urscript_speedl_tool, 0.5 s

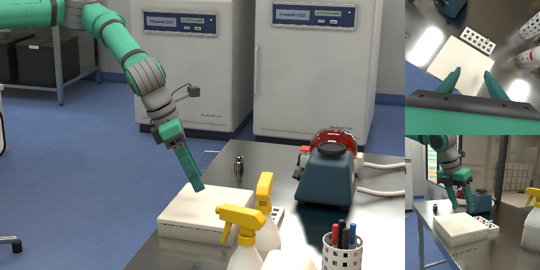R -17 631 1467, 41 91 1, 9 -3 -100, 72. Camera 763, 0 33 94, 100 1 0

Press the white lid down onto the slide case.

speedl(in_tool([0.017, -0.069, 0.108, -0.05, 0.11, 0.24]), a=5)
rq_move(118)
